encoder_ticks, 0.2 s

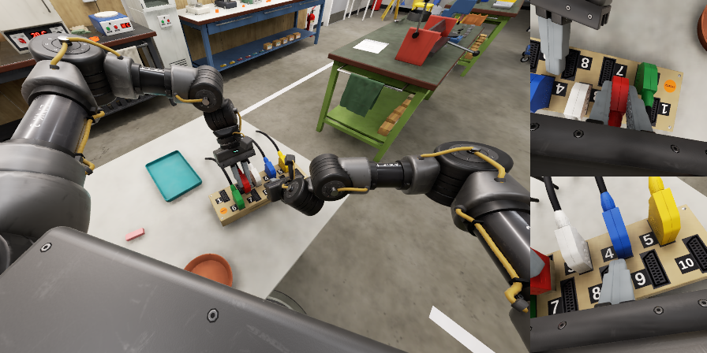R joints 80 5 -103 109 -44 -55 -48, 496 109 57, 58 50 -65, 65 -76 -1, 0. L joints 100 39 -111 106 -60 31 -151, 442 192 97, -33 -37 -87, -75 67 0, 19. Torso joints 684. Base. Head 17 52. Camera 117 22 574, 60 18 -78, 30 -95 0
2962,2101,873,3292,1546,1424,1507,0,3190,2489,781,3255,1369,2396,327,19,684,0,0,2048,2245,2636

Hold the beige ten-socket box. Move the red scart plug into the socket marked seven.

2952,2095,862,3264,1547,1450,1495,0,3176,2460,798,3260,1380,2381,365,0,682,0,0,2048,2243,2636
